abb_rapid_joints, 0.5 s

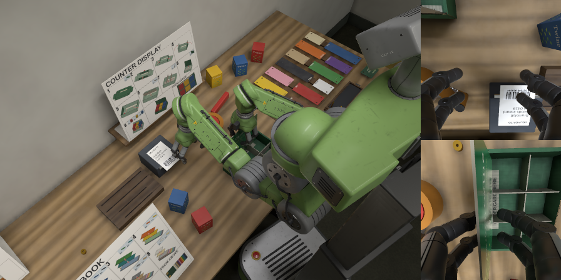R joints -38 -11 67 49 131 134 -27, 419 68 123, -1 0 -100, -96 -26 1, 16, tips 18 -16 147, 18 16 146, -18 16 147, -18 -16 146. L joints 10 -23 80 48 47 -133 -37, 472 270 135, -1 2 -100, -25 97 2, 75, tips 18 46 146, 18 -46 146, -18 -45 146, -18 46 147. Torso joints 774. Base. Camera -158 577 1272, 46 -29 -84, -55 -84 -1
T_ROB_R: MoveAbsJ [-37.8,-11.0,66.8,49.3,131.0,133.6,-26.9], vmax, fine, tool0;
T_ROB_R: g_MoveTo 15.7;
T_ROB_R: Set_thumb [18.4,-15.6,146.9];
T_ROB_R: Set_index [18.4,16.1,146.3];
T_ROB_R: Set_middle [-18.4,15.9,146.8];
T_ROB_R: Set_ring [-18.4,-15.8,146.5];
T_ROB_L: MoveAbsJ [9.5,-23.4,80.0,48.4,47.4,-132.6,-36.8], vmax, fine, tool0;
T_ROB_L: g_MoveTo 75.4;
T_ROB_L: Set_thumb [18.4,45.8,146.4];
T_ROB_L: Set_index [18.4,-45.6,146.4];
T_ROB_L: Set_middle [-18.4,-45.3,146.2];
T_ROB_L: Set_ring [-18.4,45.6,146.7];
Set_torso [774.2];
Set_base [0.0,0.0,0.0];

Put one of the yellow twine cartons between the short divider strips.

T_ROB_R: MoveAbsJ [-37.7,-10.6,69.6,47.8,128.7,136.8,-29.2], vmax, fine, tool0;
T_ROB_R: Set_thumb [18.4,-15.8,146.9];
T_ROB_R: Set_index [18.4,15.9,146.1];
T_ROB_R: Set_middle [-18.4,16.5,146.8];
T_ROB_R: Set_ring [-18.4,-16.1,146.4];
T_ROB_L: g_MoveTo 75.7;
T_ROB_L: Set_thumb [18.4,46.1,146.4];
T_ROB_L: Set_index [18.4,-45.9,146.4];
T_ROB_L: Set_middle [-18.4,-45.7,146.2];
T_ROB_L: Set_ring [-18.4,46.0,146.7];
Set_base [0.0,-0.1,0.0];
